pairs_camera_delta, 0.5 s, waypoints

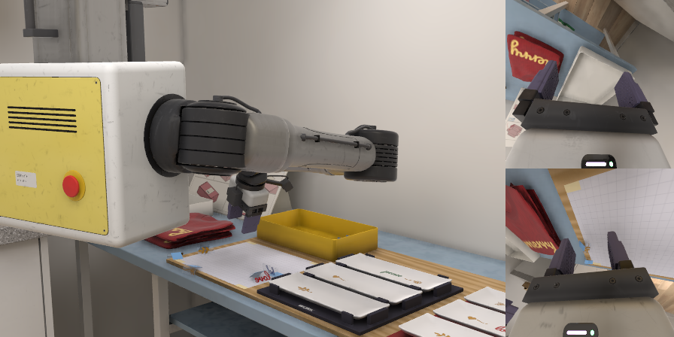R -25 125 1547, -18 87 47, 55 48 -68, 54. L -441 -38 1665, 1 99 17, -85 -8 53, 94. Base. Camera 475, -1 -99 -17

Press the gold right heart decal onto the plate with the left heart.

R: position x=-105 y=+12 z=-19 rotation rx=+23.2 ry=-40.7 rz=-25.4 | L: position x=+0 y=+0 z=+0 | base forward=+0 left=+0 turn_left=+0.0
